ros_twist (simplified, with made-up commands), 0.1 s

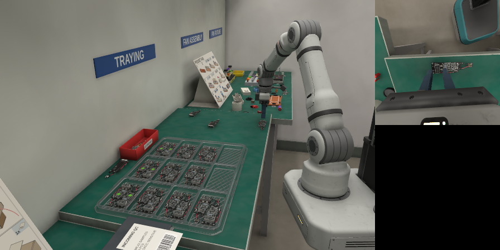R 148 -544 918, 0 1 -100, 25 97 1, 25. Base. Camera 490 873 1410, 3 -93 -35, -100 -2 -3

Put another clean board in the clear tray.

twist: {linear: {x: 0.000, y: 0.000, z: 0.000}, angular: {x: 0.00, y: 0.00, z: 0.00}}
gripper: {position: 0.025}
cmd_vel: {linear: {x: 0.000, y: 0.000}, angular: {z: 0.00}}
